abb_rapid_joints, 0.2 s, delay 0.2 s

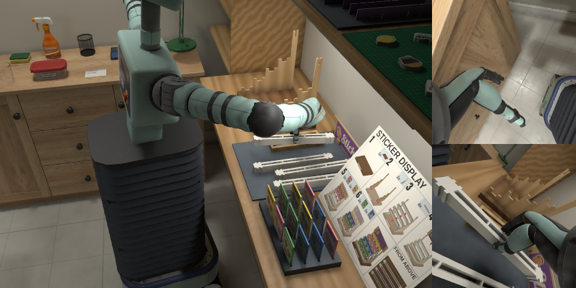R joints 87 81 -96 104 142 -45 -46, 467 -246 940, 0 1 -100, 27 96 1, 18, tips 13 24 105, 17 55 106, 3 55 106. L joints 28 106 -111 129 6 -28 166, 68 430 752, -24 -52 -82, -34 -74 57, 81, tips 13 10 103, 18 -89 104, 3 -90 105. Torso joints 254. Base. Camera -162 -1284 1844, 24 75 -62, 95 -32 -1
T_ROB_R: MoveAbsJ [86.8,81.4,-96.2,104.3,142.2,-45.0,-46.3], vmax, fine, tool0;
T_ROB_R: g_MoveTo 17.9;
T_ROB_R: Set_thumb [12.7,24.2,105.3];
T_ROB_R: Set_index [17.3,54.5,105.8];
T_ROB_R: Set_middle [3.4,54.9,106.2];
T_ROB_L: MoveAbsJ [27.9,106.5,-110.7,128.7,5.9,-27.9,165.7], vmax, fine, tool0;
T_ROB_L: g_MoveTo 80.6;
T_ROB_L: Set_thumb [12.7,10.3,103.3];
T_ROB_L: Set_index [17.8,-89.0,104.3];
T_ROB_L: Set_middle [3.4,-89.5,105.2];
Set_torso [254.0];
Set_base [0.0,0.0,0.0];

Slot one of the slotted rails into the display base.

T_ROB_R: MoveAbsJ [107.7,81.6,-107.7,118.6,116.5,-34.6,-0.8], vmax, fine, tool0;
T_ROB_R: g_MoveTo 2.8;
T_ROB_R: Set_thumb [13.0,33.6,103.2];
T_ROB_R: Set_index [17.3,50.2,104.3];
T_ROB_R: Set_middle [3.0,52.3,106.0];
T_ROB_L: MoveAbsJ [28.0,106.8,-110.7,129.0,6.0,-27.8,165.5], vmax, fine, tool0;
Set_torso [252.5];
Set_base [0.1,0.1,0.0];
